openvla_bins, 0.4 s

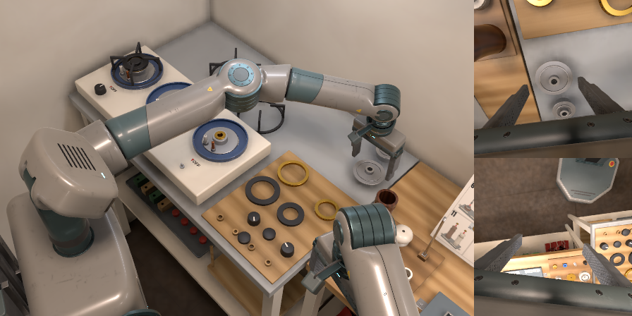R 177 268 901, 0 64 77, -44 -69 58, 128. L 372 15 1383, 12 55 83, -67 -57 47, 104. Base. Camera 1135, 0 -64 -77

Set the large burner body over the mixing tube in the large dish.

128 128 128 128 128 128 255 128 128 128 128 128 128 207 128 128 128
